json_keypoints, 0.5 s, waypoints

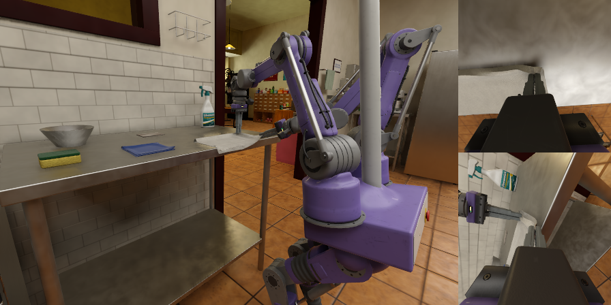R 343 -70 924, 93 0 -36, -35 -25 -90, 2. L 480 -46 930, 0 0 -100, 0 -100 0, 2. Camera -283 774 1102, 69 -68 -25, -70 -71 2
{"right": {"points": [230.9, -70.2, 967.8, 346.7, -67.3, 934.3, 338.8, -73.0, 914.1]}, "left": {"points": [479.7, -45.2, 1050.3, 479.7, -56.5, 930.3, 479.6, -34.6, 930.2]}}

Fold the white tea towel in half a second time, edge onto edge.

{"right": {"points": [231.0, -54.4, 994.2, 345.6, -47.8, 957.7, 339.3, -60.3, 941.8]}, "left": {"points": [480.1, -35.6, 1076.5, 480.2, -45.9, 956.5, 480.1, -25.7, 956.5]}}
